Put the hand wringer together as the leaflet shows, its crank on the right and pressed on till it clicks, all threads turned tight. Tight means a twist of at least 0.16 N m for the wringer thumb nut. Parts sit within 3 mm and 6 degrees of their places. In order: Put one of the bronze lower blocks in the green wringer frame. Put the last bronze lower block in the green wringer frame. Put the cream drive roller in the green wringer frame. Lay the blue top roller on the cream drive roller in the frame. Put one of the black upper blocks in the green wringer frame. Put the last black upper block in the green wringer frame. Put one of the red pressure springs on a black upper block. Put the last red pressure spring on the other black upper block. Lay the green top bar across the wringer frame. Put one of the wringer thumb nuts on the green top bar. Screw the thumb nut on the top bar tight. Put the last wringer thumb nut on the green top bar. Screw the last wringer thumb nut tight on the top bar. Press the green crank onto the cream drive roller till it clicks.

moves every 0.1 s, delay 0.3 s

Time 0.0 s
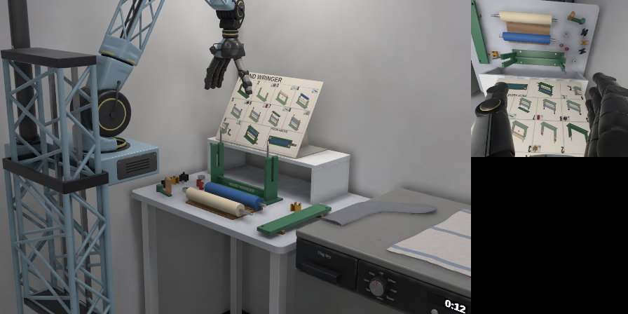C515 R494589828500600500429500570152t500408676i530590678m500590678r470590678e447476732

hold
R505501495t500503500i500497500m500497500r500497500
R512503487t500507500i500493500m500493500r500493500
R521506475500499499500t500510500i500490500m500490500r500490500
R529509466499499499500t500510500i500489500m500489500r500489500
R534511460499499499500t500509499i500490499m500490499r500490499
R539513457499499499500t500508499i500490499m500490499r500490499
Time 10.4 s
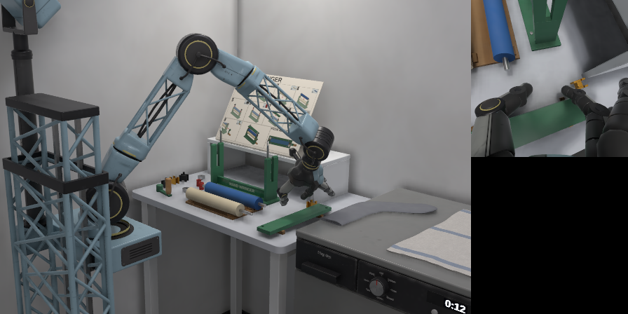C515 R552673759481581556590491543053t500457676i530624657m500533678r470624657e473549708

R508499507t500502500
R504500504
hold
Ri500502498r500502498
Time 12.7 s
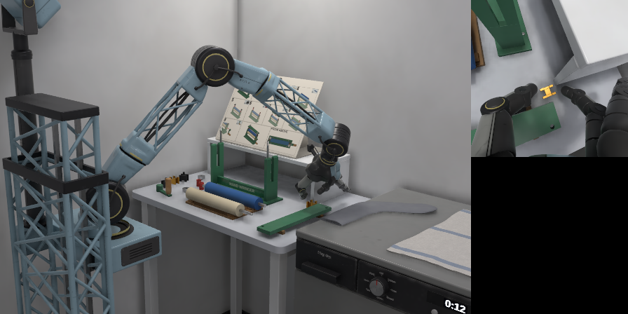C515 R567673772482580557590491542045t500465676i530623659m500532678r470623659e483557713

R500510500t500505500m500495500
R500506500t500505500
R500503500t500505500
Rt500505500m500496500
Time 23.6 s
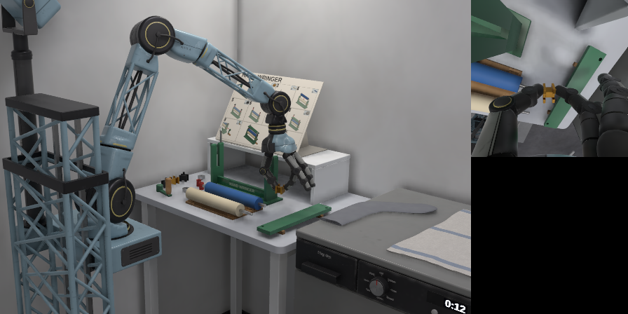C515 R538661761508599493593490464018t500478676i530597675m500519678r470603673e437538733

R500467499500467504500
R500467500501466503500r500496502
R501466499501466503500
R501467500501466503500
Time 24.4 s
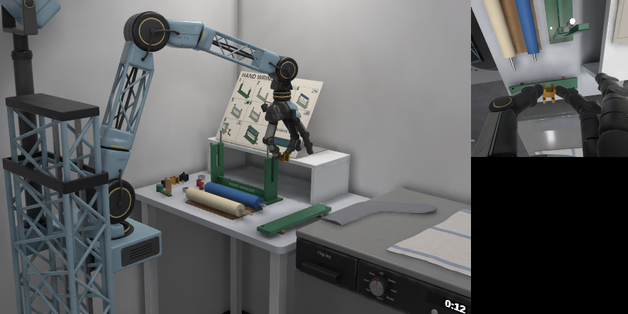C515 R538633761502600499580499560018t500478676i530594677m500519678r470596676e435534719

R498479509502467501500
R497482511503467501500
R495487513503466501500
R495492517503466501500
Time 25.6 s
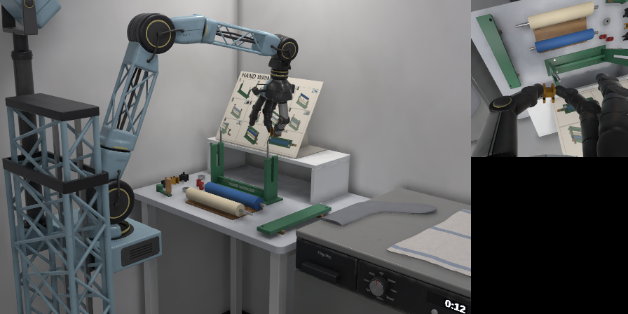C515 R531619781491599509448488584018t500478676i530594677m500519678r470595676e438534717

R499500503501495500500
R500500502501497500500
hold
hold
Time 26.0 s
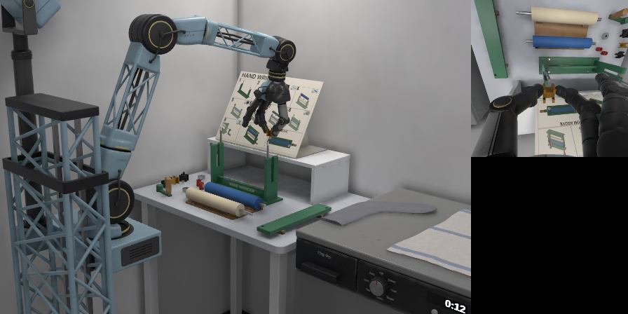C515 R529620786490599510431486571018t500478676i530594677m500519678r470595676e439535720

R500500500
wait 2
R500508500501500498500
R500518501502500497500
R499528500
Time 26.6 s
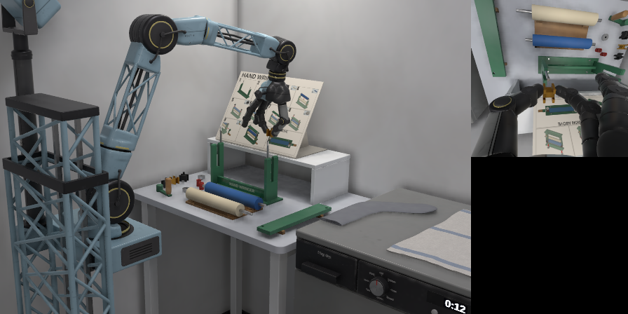C515 R529620787490599510430486570018t500478676i530594677m500519678r470595676e440535720

R500534500
R500533500
R500527500
R499519500
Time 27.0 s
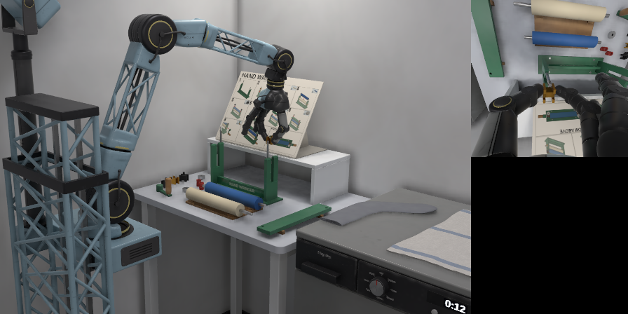C515 R529629787492599512430486570018t500478676i530594677m500519678r470595676e439535719

R500514500
R500513500
R500514499
R500515499501500498500
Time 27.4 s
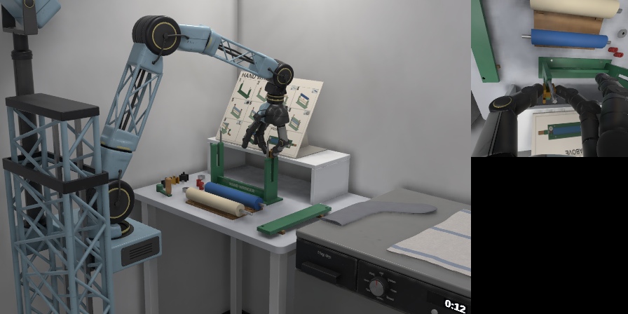C515 R529640787492599512430486570018t500478676i530594677m500519678r470595676e441536721

R499513498504501495500
R498512497510502490500
R498512496515503485500
R497512496517503483500
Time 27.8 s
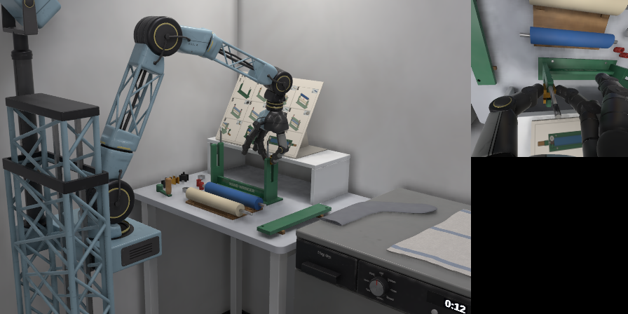C515 R529646788494599513429486570018t500478675i530594677m500520678r470595676e442537722

R497512496518503482500
R497511496516503484500
R498508496512503488500
R499507496509502491500
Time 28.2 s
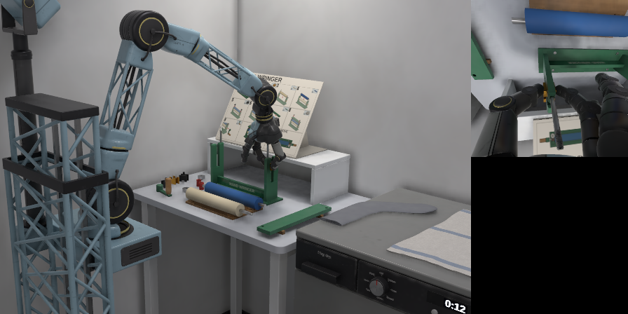C515 R529652787515593533429486569018t500478675i530594677m500520678r470595676e434532713

R499507496508502492500
R499510496506502494500
R500514497504501496500
R500515497
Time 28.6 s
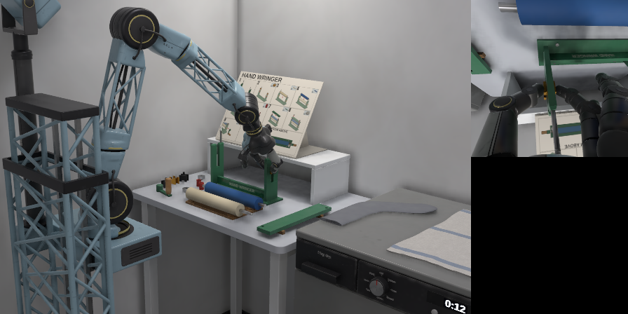C515 R528655787531582548429486569018t500479675i530594677m500520678r470595676e428530706

R500515497
R500512498
R500509498t500507498r500499500
Rt500503499m500492497
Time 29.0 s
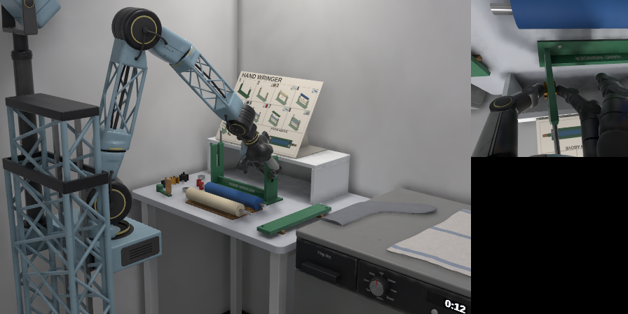C515 R528660787535578551429486569018t500479675i530594677m500521679r470595676e430530705

R500502498t500499500m500500501r500501500
R500501498m500501500r500501500
Rt500499500
Rt500499500m500500499
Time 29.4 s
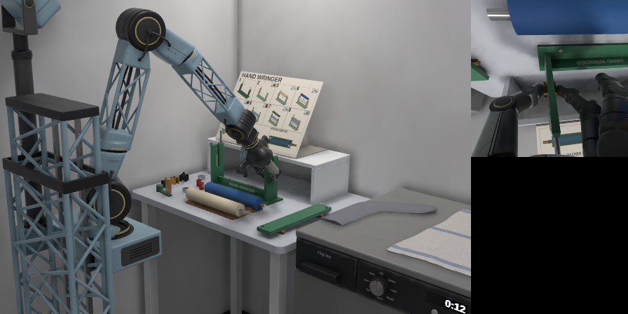C515 R528663787535578551429486569019t500479675i530594677m500521679r470594676e432531706

Rt500498500m500500499
Rt500494500i500504498m500504499r500503498
Ri500516491m500505499r500515491
Rt500495501i500520488m500504499r500521487
Rt500497501i500519488m500501500r500519488
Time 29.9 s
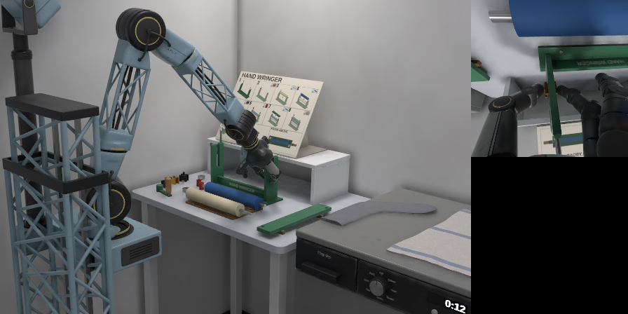C515 R528663786536578551430486570024t500477675i530594677m500524679r470596676e432531706

Ri500514490r500514490
Rt500498500i500510492m500499500r500510492
Ri500508494
Rt500499500
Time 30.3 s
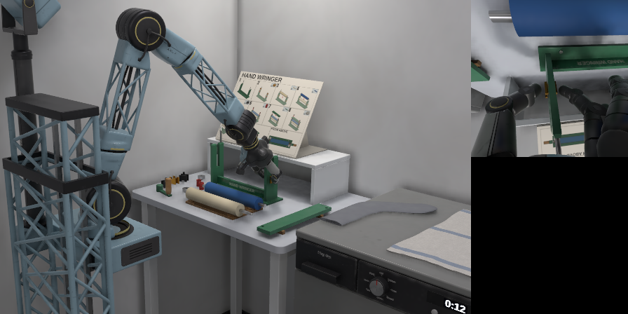C515 R528663786536578551429486570033t500472676i530614665m500528678r470616664e432531706

Ri500503498r500502498
R496495496
R490487490
R484476484501501500500t500496500m500504500
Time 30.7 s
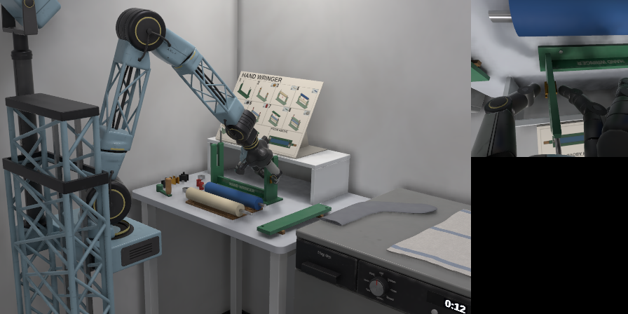C515 R528663786536578551429486570034t500471676i530624657m500528678r470623658e432531706

R482468482502503502500
R485469485502504504500t500496500
R492474492502505506500
R496480499502507508500
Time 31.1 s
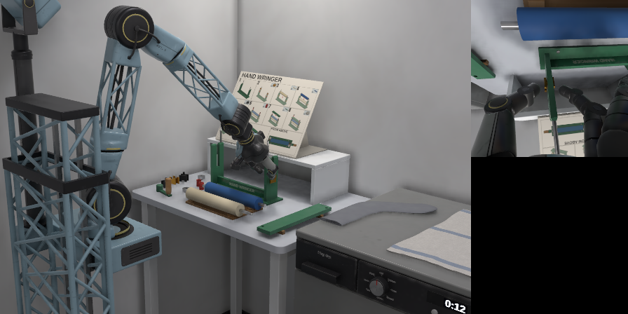C515 R524656782536578552430485570037t500469676i530625657m500529678r470624657e425529702

R494484503503509509500
R484489508505513511500
R473495514506516514500
R464499518506518516500
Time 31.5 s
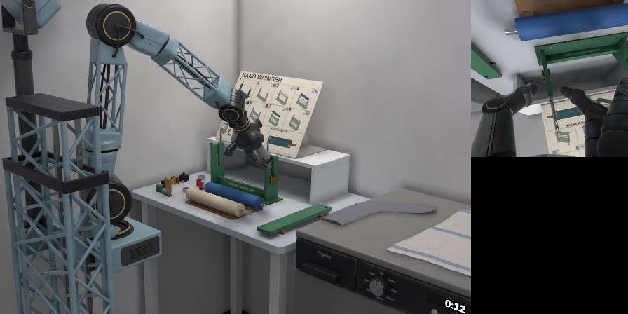C515 R520646779534579551439477576042t500466676i530625657m500531678r470624657e413527697

R459504520506519517500
R457508521506519517500
R456510523506520517500
R455510522506520517500e488500502
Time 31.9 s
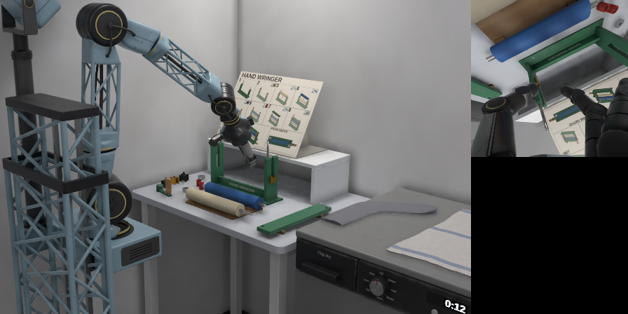C515 R507644785529581550465460585042t500466676i530625657m500531678r470624657e407527695

R455510522506520517500e488500503
R454511522505520517500
R454511523505520517500
R455510522504519517500
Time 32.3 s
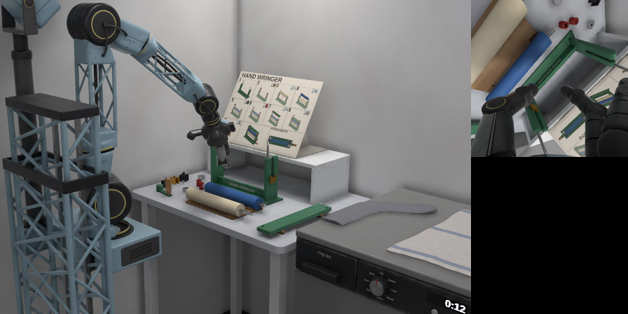C515 R489648794524584549502449586042t500466676i530625657m500532678r470624657e402527695

R456510522504519517500
R457510522504519516500
R458510521503519515500
R459510520503519515500
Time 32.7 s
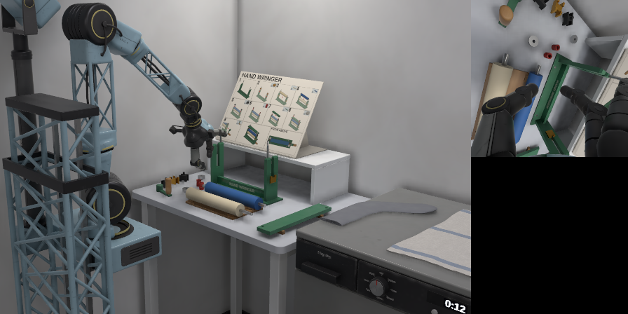C515 R469653803518586548539449576042t500466676i530625657m500532678r470624657e398527696

R461509520503518515500
R464508518502516514500
R468508518502514513500
R469508517502514512500
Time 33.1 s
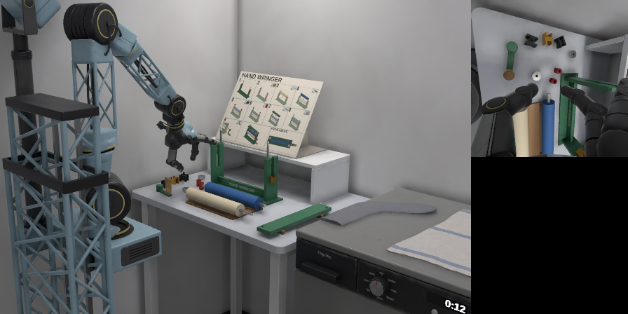C515 R452658812513587547569458558042t500466676i530625657m500532678r470624657e399527698

R472508518501513511500
R477508519501512510500
R482510519500511509500
R483510519500511509500
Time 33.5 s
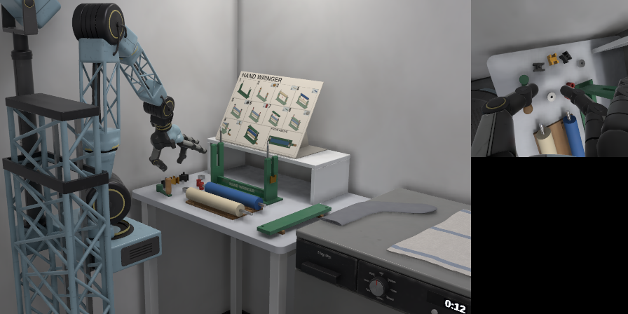C515 R438661819508588547587470540042t500466676i530625657m500532678r470624657e404527701

R490510522500510508500
R501511526501508506500
R513512528
R520511526500501501500
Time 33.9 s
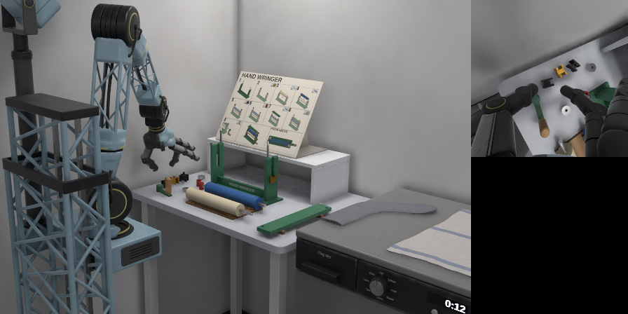C515 R430665827505589546595482525042t500466676i530625657m500532678r470624657e415528707

R519508520
R514505513
R508502508
R505501504
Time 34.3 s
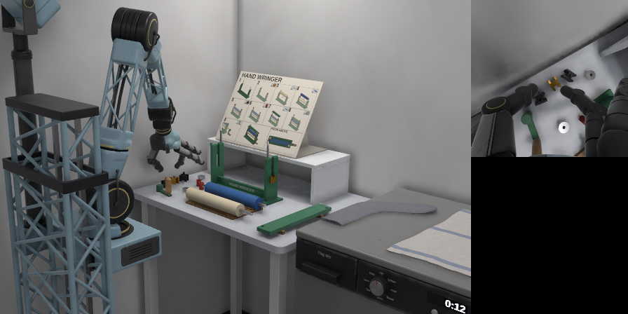C515 R436670839504589545597486520042t500466676i530625657m500532678r470624657e426532719

R503501502
hold
hold
hold
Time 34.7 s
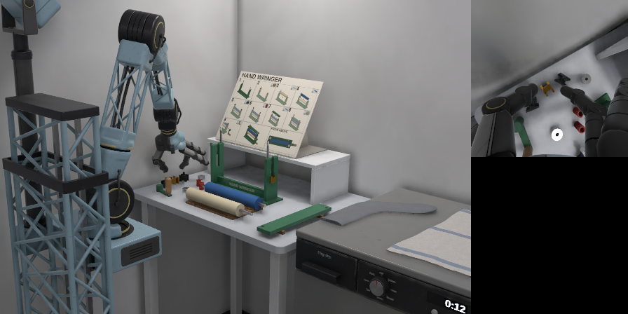C515 R439671842504589546597486520042t500466676i530625657m500532678r470624657e431534723

R501504499503500500500
R502510498504499500500
R501512498503499500500
R500512499
R499512500
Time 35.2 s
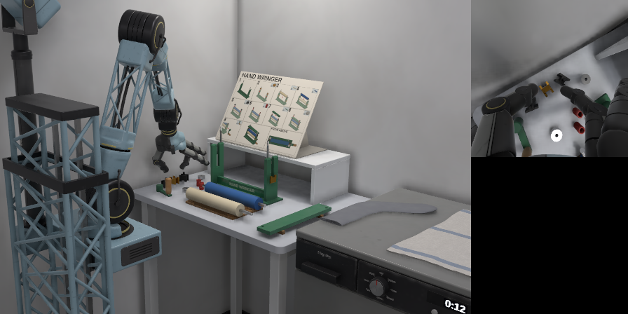C515 R439671842504588547597485519042t500466676i530625657m500532678r470624657e431534723

R500513500
R500511500
R500510499t500502500m500498500
R500508499t500505500m500495500
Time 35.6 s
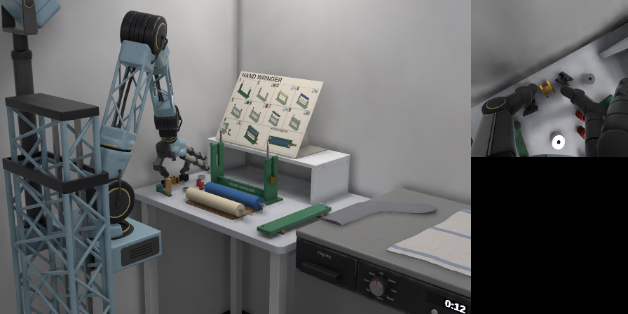C515 R440677841503587549597485520042t500466676i530625657m500532678r470624657e432535726

R501505500m500495500
R500502500t500505500m500495500
Rt500505500m500495500
Rt500505500m500495500
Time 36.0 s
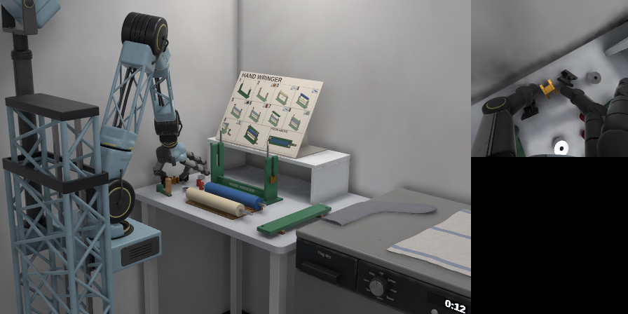C515 R440681841503587549597485520039t500468676i530625657m500530678r470624657e432536729

Rt500505500m500494500
Rt500502499m500496498
Rt500504498i500497502m500492497r500496504
Rt500508497i500493506m500488495r500493506
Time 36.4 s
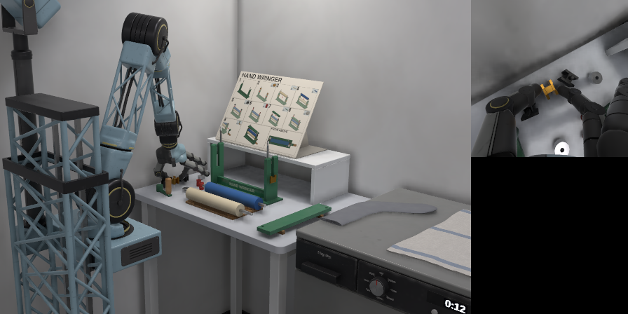C515 R440682841503587549597485520028t500473676i530625657m500525678r470624657e432536730

Rt500505498i500492506m500493498r500493506
Rt500503500i500492506m500498500r500492506
Ri500492506r500492506
Ri500492505r500492506
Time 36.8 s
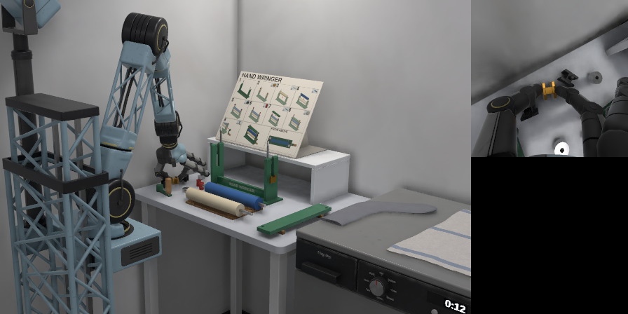C515 R440682841503587549597485520021t500476675i530621660m500519677r470622660e432536730

R500498500t500504499i500492505m500496499r500492505
R500492500i500493505r500493505
R500485500t500504499i500494504r500495503
R500480500m500496499r500495503
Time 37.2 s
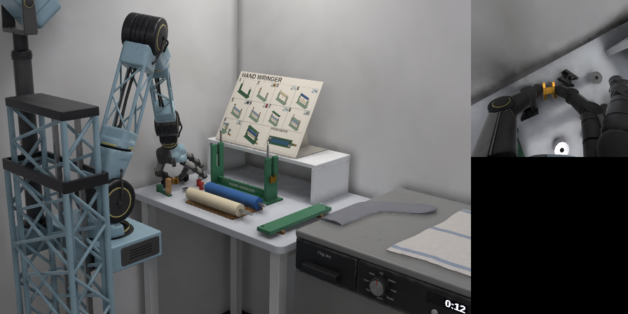C515 R440682841503587549597485520021t500476676i530612667m500520677r470612667e432536730

R501478500500499500500t500503499i500498501m500496499r500498501
R504477500498494498500t500504499i500498501m500495499r500497502
R506482500497492498500t500500501i500521484m500502502r500521485
Rt500502501m500500502
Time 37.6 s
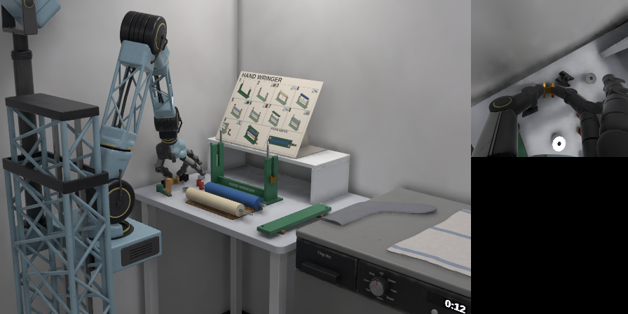C515 R440676841504587549597485520014t500479675i530604672m500516676r470605672e431535726

Rm500499502
R499500500t500503501m500496501
Rt500503501i500503498m500495500
Rt500504501m500495500
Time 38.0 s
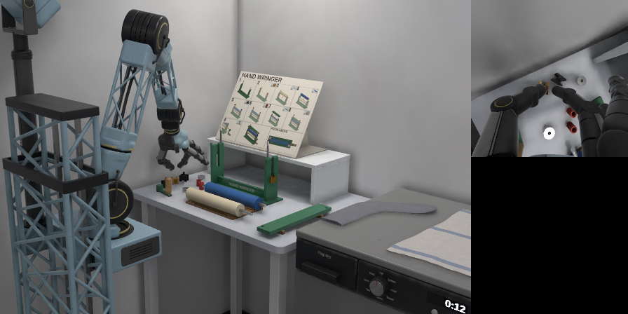C515 R441669841502588547595483527011t500481675i530617663m500515677r470618662e434534721

Rt500505500m500494500
R500501500499501500500t500499500m500505500
R499503500495502502500t500494500m500510500
R498505501491503503500t500490500m500513500
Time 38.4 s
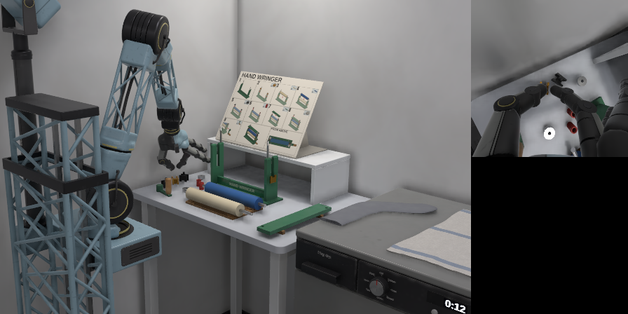C515 R441669841502588547595484527003t500484676i530625656m500511678r470624657e434534720

R498506501489504504500t500488500m500513500
R497505502489504503500t500489500m500511500
R499504501492504502500t500492500
R499503500495502501500
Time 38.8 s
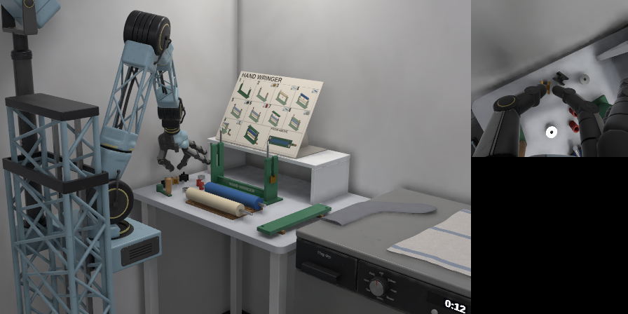C515 R441671841501591541596488526013t500481676i530625656m500517678r470625657e435535723

R499501499496501501500
R500501500
hold
R500500500
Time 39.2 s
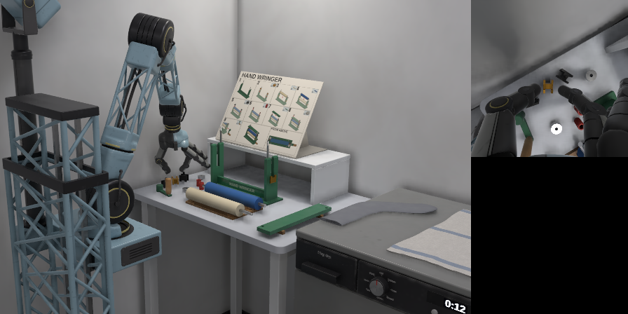C515 R440672841499595530597494522033t500471676i530625656m500527678r470625657e437537728

hold
hold
hold
R500505501500501500500
R500511501
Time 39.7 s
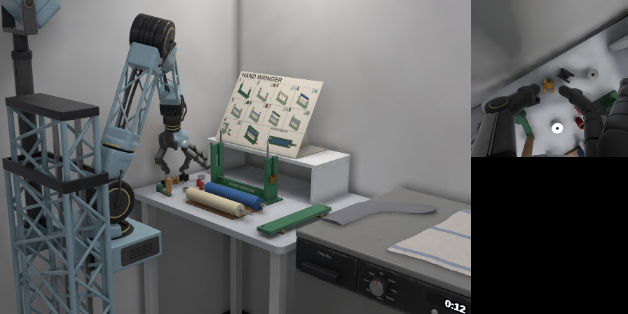C515 R440673841499596528598495521034t500470676i530625656m500528678r470625657e438537729

R500514501
R500513500
R500512500
R500512500t500503500m500498500
R500509499t500506500m500495500
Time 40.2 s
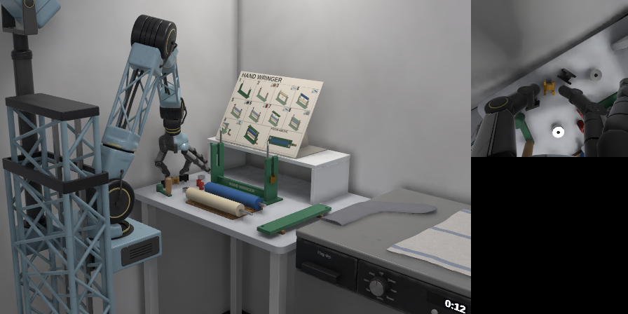C515 R440676842499596528598495521035t500470676i530625656m500528678r470625657e439538732

R499506499m500495500
Rt500506500m500495500
R500501500t500506500m500495500
Rt500506500m500495500
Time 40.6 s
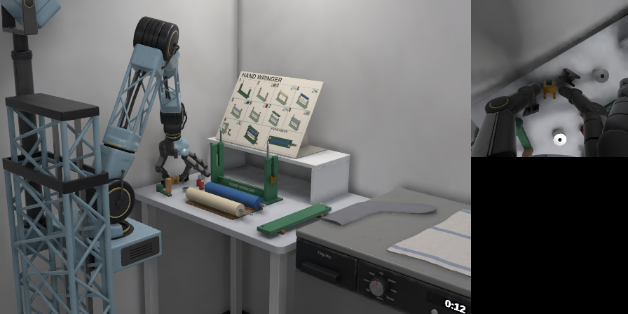C515 R440681842499596528598495521031t500472676i530625656m500526678r470625657e440540734

Rt500501500m500499500
Rt500504498i500498502m500494497r500499501
Rt500507497i500493506m500488495r500495504
Rt500510496m500484494r500491507
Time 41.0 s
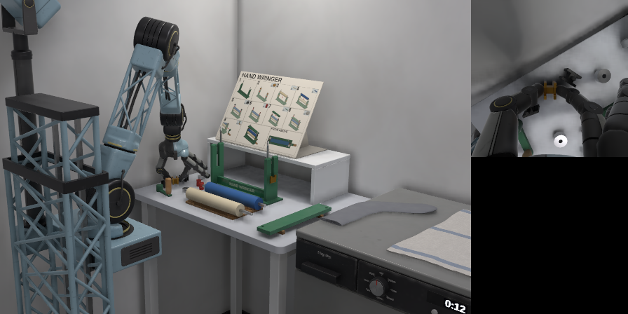C515 R440682842499596528598495521021t500478677i530625656m500522679r470625657e440540735

Ri500493506m500486495r500492507
Ri500492506m500485495r500492506
Ri500492506r500492506
Ri500492506r500492505
R500498500i500492505m500486495r500492505
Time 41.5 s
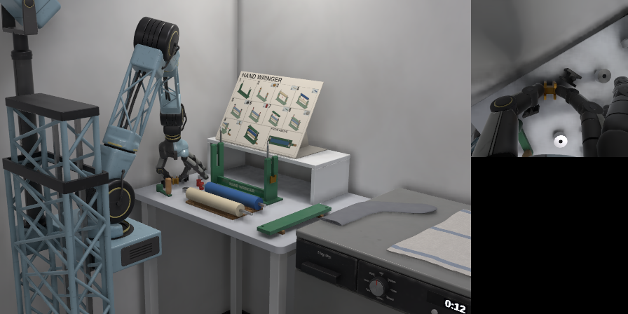C515 R440682842499596528598495521018t500479676i530619662m500520678r470617663e440540735

R500492500i500492505r500492505
R500485500499500501500r500492505
R501479500i500494503r500493504
R503476500499497500500
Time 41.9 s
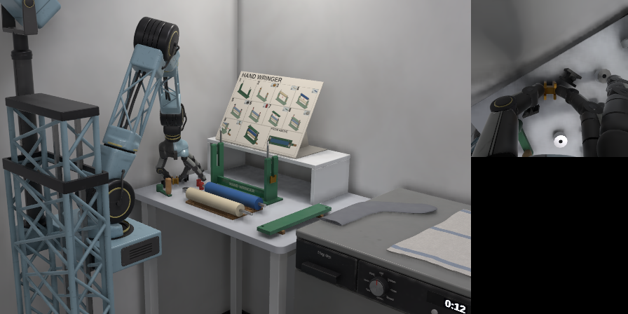C515 R440682842499596528598495521018t500479676i530610669m500520678r470608670e440540735

R506473500498489498500i500495502r500498501e505497486
R512471500497481497500i500495502r500499500
R517469500496474496500
R518467499495469496500i500496502r500498500
